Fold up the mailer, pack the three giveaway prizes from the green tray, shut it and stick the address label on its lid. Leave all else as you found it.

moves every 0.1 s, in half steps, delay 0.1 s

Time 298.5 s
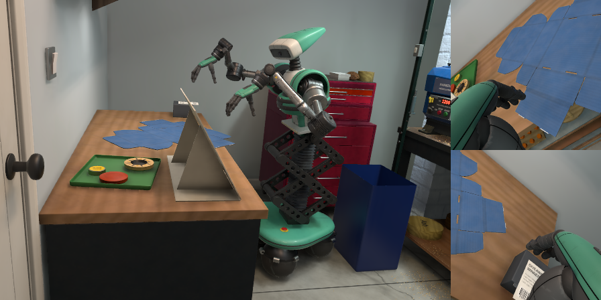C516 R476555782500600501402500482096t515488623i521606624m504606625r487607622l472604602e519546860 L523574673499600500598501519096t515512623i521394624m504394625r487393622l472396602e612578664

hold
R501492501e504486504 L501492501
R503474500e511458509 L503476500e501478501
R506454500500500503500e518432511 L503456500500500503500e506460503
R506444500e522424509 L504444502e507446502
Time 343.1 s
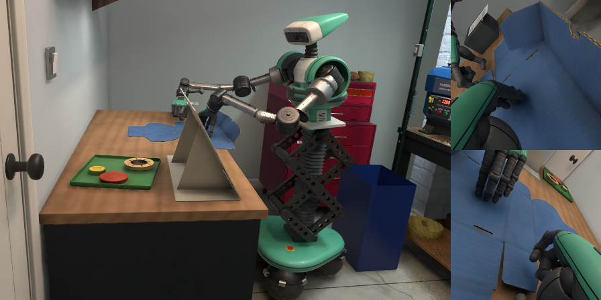C516 R452607747499598482496482402030t516516607i516578607m506544574r490540566l478539560e529560800 L487605703485599498527502404096t515513622i521394624m504393625r487393622l472396602e571573644

R501502483 Lm500503501
R502498482
R502482485494500500500
R501464486489500500500e501496513 Lm500503502
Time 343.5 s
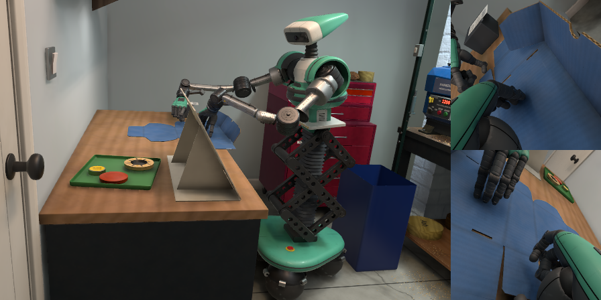C516 R452605744499598481496481402031t515515607i516578607m506544574r490540566l478539560e529561800 L487605703485599498527502404096t515513622i521394624m504394625r487393622l472396602e571573644

R502456482483500499500
R502456476480500499500
R504462472476500500500
R504468469473500500500t501502499
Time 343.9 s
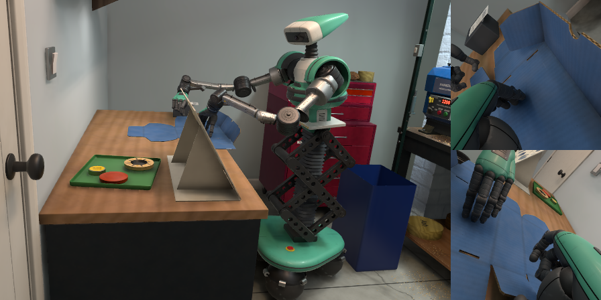C516 R453596740498595469496468405031t516515607i516578607m506544574r490540566l478539560e530561802 L487605703485599499527503404096t515513622i521394624m504394626r487393622l472396602e571573644

R506472465473500500500
R507478461475500499500
R508486452479500500500
R508498447484500504500 Lm501503500
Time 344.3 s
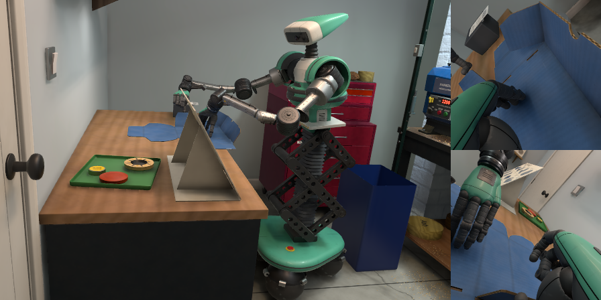C516 R455590732498588453496453412028t516518606i516578607m506544574r490540566l478539560e531565801 L487605703485599499527503404096t515513622i521394624m504394626r487393622l472396602e571573644

R508512438491500508500
R507528434498500513500t499497501
R507544434504500516500
R507544439506502516500t499497501
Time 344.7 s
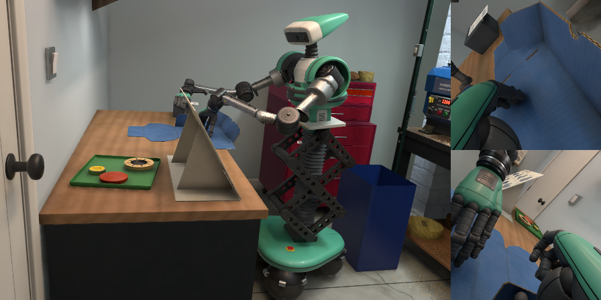C516 R457595718489587452501452412030t516516607i516578607m506544574r490540566l478539560e533569797 L487605703485599498527502404096t515513622i521394624m504394625r488393622l472396602e571573644

R506546454509502513500
R504544466508502512500
R501544475507502510500
R499532484507502510500
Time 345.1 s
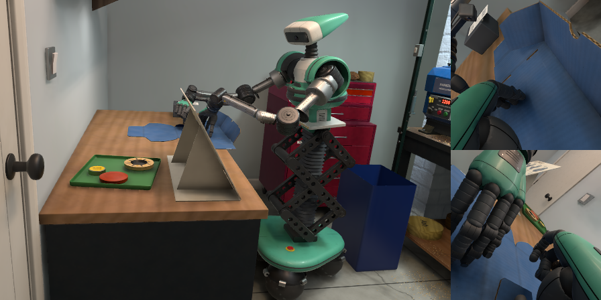C516 R458603712481588457504457410031t516515607i516578607m506544574r490540566l478539560e535572793 L487605703485599498527502404096t515513622i521394624m504394625r487393622l472396602e571573644

R493490510509502513500t500501500e499496525
R486452540509504516500 Lm500503502
R479448568508504517500
R478466583508504517500
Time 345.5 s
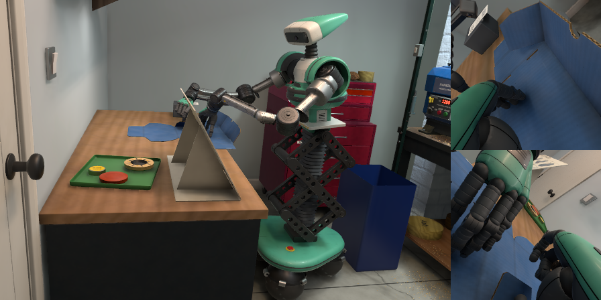C516 R454596721470588463506463407030t515516607i516578607m506544574r490540566l478539560e535571801 L487605703485599498527503404096t515513622i521394624m504394626r487393622l472396602e571573644

R481468583505502512500
R487456574503502506500
R496434552501500501500
R504422531
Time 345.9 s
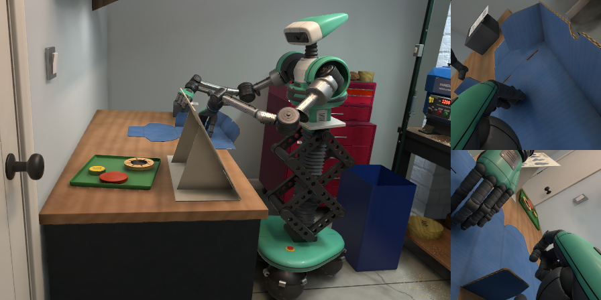C516 R453587734465587465507466406030t515516607i516578607m506544574r490540566l478539560e536569811 L487605703485599499527503404096t515513622i521394624m504394626r487393622l472396602e571573644

R505444512
R500480503 Lm501503500
hold
hold
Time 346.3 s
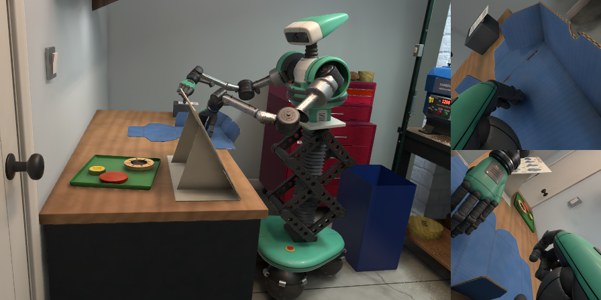C516 R454579736466587465507466406030t515516607i516578607m506544574r490540566l478539560e535566813 L487605703485599498527502404096t515513622i521394624m504394625r488393622l472396602e571573644

hold
Lm500503501
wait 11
Lm500503502
hold
hold
hold
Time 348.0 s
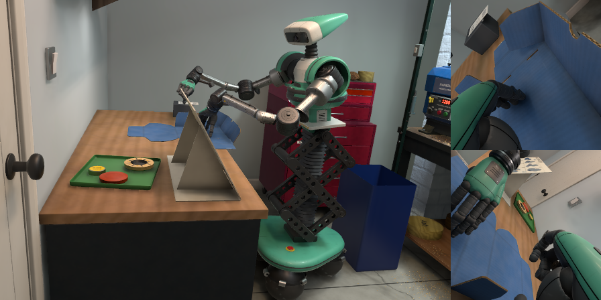C516 R454579736466587465507466406030t515516607i516578607m506544574r490540566l478539560e535566813 L487605703485599499527503404096t515513622i521394624m504394626r488393622l472396602e571573644

hold
hold
Lm500503500
hold
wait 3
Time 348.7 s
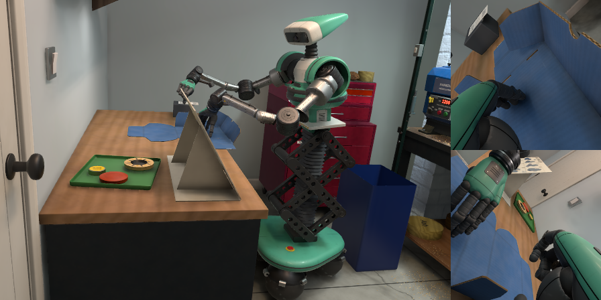C516 R454579736466587465507466406030t515516607i516578607m506544574r490540566l478539560e535566813 L487605703485599498527502404096t515513622i521394624m504394625r487393622l472396602e571573644

Lm501503501
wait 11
Rt501496505i499508504m500501506r500500502 Lm500503502
Rt502482511i500525506m498515526r499502518l501499508
Rt501466510i503538503m497550540r497528543l499509532
Rt499457497i505541496m498572530r497570542l494545544
Rt497466489i505527493m500567508r498581521l489581520 Lm500503501
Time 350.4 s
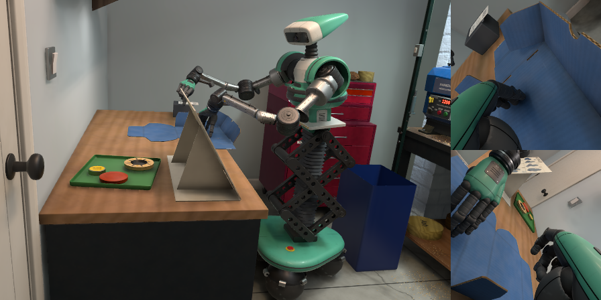C516 R454579736466587465507466406085t517491619i517609613m503572611r488552599l478541581e535566813 L487605703485599499527503404096t515513622i521394624m504394626r487393622l472396602e571573644

Ri503513495r500558498l492573495
Rt499494494m500519493 Lm500503500
Rt500498497r501512493l501511490
Rl500506493
